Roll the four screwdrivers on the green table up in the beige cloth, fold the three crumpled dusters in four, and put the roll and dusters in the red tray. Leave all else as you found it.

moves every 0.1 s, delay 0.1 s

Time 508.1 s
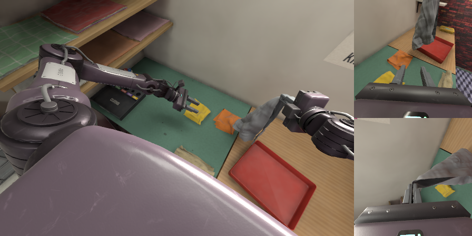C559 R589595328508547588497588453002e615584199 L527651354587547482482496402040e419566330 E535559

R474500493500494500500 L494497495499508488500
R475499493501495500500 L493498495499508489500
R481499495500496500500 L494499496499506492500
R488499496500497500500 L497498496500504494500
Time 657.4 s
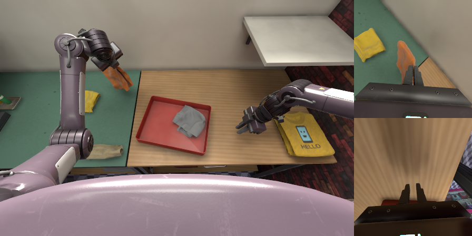C560 R574657325469595498501498400016e625550270 L425611387477581554570475566003e424601285 E500560

hold
hold
hold
hold
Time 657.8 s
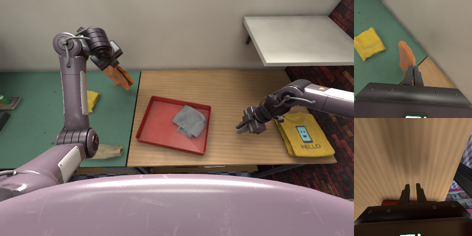C560 R574657325469595498501498400016e625550270 L426610386478581554570474566003e426601285 E500560

hold
hold
hold
hold
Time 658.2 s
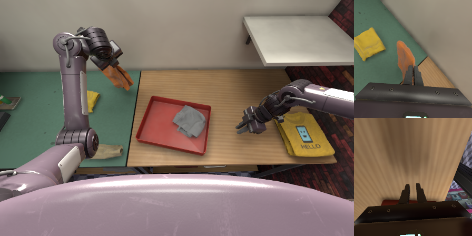C560 R574657325469595498501498400016e625550270 L426610386478581554570474566003e426601285 E500560

hold
hold
hold
hold
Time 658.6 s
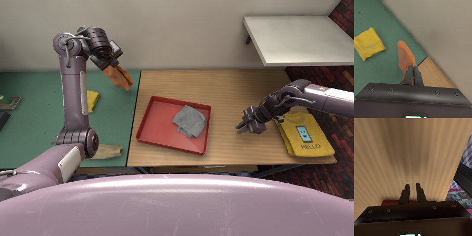C560 R574657325469595498501498400016e625550270 L426610386478581554570474566003e426601285 E500560

hold
hold
hold
hold
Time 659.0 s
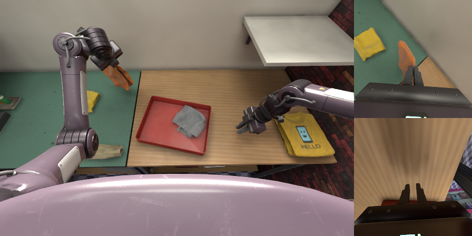C560 R574657325469595498501498400016e625550270 L426610386478581554570474566003e426601285 E500560

hold
hold
Le494494505
Le490490507
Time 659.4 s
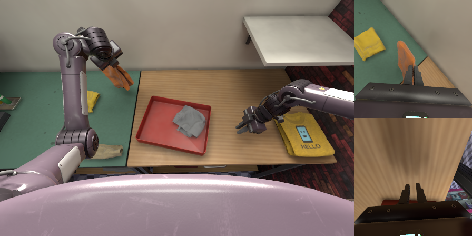C560 R574657325469595498501498400016e625550270 L426610386478581554570474566003e426601285 E500560

Le489489507
L499499498500500499500
hold
hold
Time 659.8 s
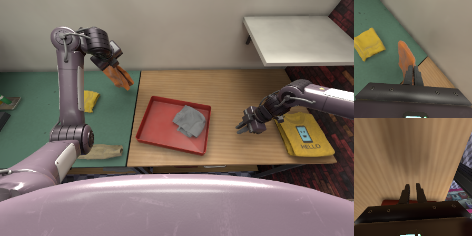C560 R574657325469595498501498400016e625550270 L426610386478581555570474566003e423598287 E500560

hold
hold
hold
hold
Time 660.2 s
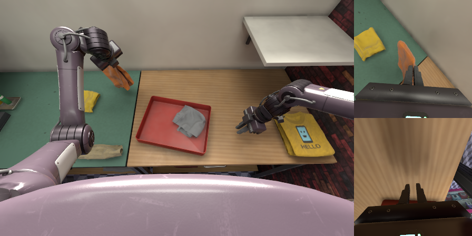C560 R574657325469595498501498400016e625550270 L426610386478581555570474566003e424598288 E500560

hold
hold
hold
hold
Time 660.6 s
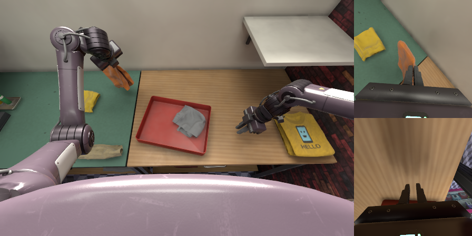C560 R574657325469595498501498400016e625550270 L426610386479581555570474566003e424598288 E500560

hold
L499498499503502499500
L500497499507504498500
L501495498510507497500
L503495497512509497500
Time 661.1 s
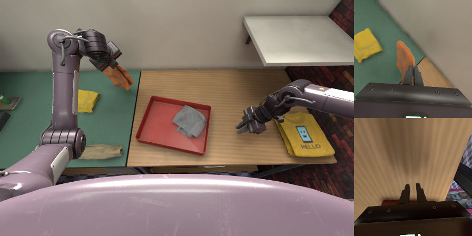C560 R574657325469595498501498400016e625550270 L426610386482577561572469562003e418599284 E500560

L504495497513510497500
L504495498513510497500
L504495499509511501500
L504496498504513505500
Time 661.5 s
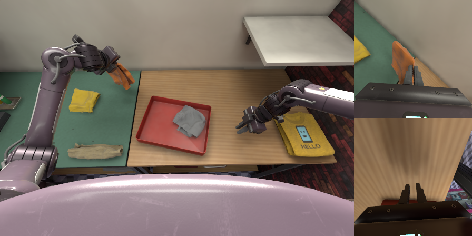C560 R574657325469595498501498400016e625550270 L428608386495565575579457543003e402599272 E500560

L504497498501513507500
L505498497501513508500
L504498495501514509500e495496500
L504498494500514509500
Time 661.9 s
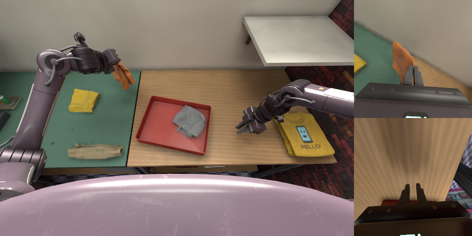C560 R574657325469595498501498400016e625550270 L430607385503563577591466525003e397596268 E500560

L504497494500513509500
L505497494500513509500
L505498494501513509500
L505498493501514509500
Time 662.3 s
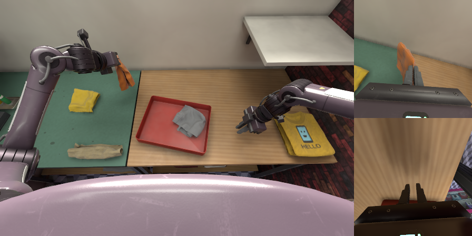C560 R574657325469595498501498400016e625550270 L432606383509564576598479505003e394593268 E500560

L506498492500514509500
L506497492500513509500
L507498491500513509500
L507497491500513508500
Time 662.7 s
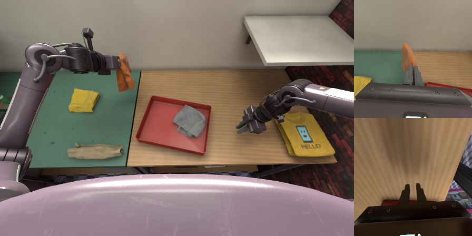C560 R574657325469595498501498400016e625550270 L435605380516566574599493485003e391590268 E500560

L508497490500514507500
L510497489500515506500
L511497487500515506500
L512497485499515506500
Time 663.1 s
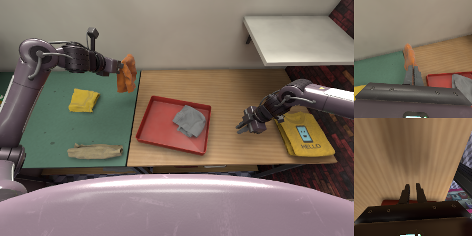C560 R574657325469595498501498400016e625550270 L439604376524568569593504463003e389587268 E500560

L514496483499515505500
L515496481500515505500
L516496480500515506500e494488502
L517497478499516506500e491482503
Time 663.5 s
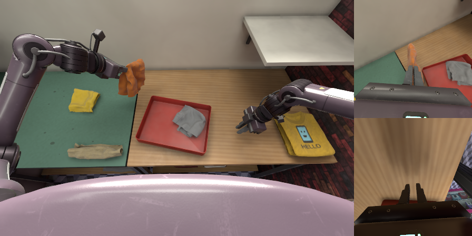C560 R574657325469595498501498400016e625550270 L446603369533571562581511443003e388585269 E500560

L517498477499515505500e492483503
L519498476499515505500e494485504
L522499472498515505500e495484505
L524500467498514505500e495482505
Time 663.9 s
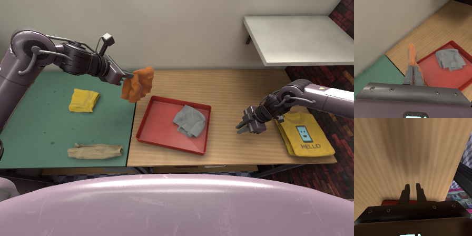C560 R574657325469595498501498400016e625550270 L455602359540575552565517426003e384577269 E500560

L525500464498513505500e495481505
L525501463498512504500e496480505
L525502462497511504500e498483507
L524502462497511504500e501487509
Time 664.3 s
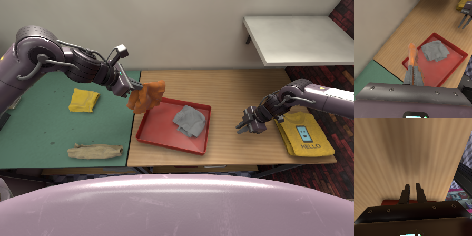C560 R574657325469595498501498400016e625550270 L466603343543580541548519414003e381569270 E500560

L524503463498511504500e502487510
L523503465498509503500e504490511
L517502473498507502500e505494510
L510501482499505501500e504492507
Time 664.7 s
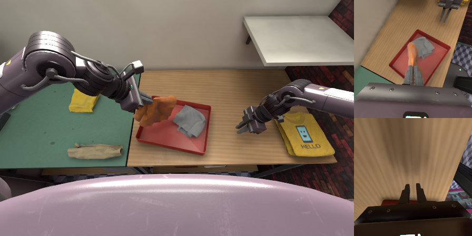C560 R574657325469595498501498400016e625550270 L477605328544584532534518408003e381563274 E500560

L505500491e502494504
hold
L499499499500500500500
hold
